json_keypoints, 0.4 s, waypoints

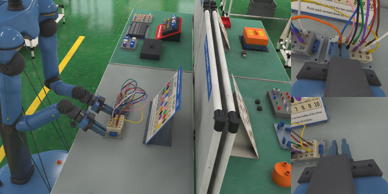R 486 -208 117, 82 0 -58, 0 -100 -1, 15. L 496 14 72, 88 0 -48, 0 -100 -1, 9. Base. Camera 776 -1436 1189, -6 83 -56, 99 11 6
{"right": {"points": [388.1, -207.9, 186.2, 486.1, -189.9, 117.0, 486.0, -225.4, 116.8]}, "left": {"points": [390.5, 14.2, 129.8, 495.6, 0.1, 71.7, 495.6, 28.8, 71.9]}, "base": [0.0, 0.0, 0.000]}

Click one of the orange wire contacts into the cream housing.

{"right": {"points": [388.4, -207.8, 186.3, 486.4, -189.9, 117.1, 486.3, -225.4, 116.9]}, "left": {"points": [400.8, 14.5, 156.6, 506.6, -7.2, 99.9, 506.6, 36.5, 100.1]}, "base": [0.2, 0.0, 0.000]}
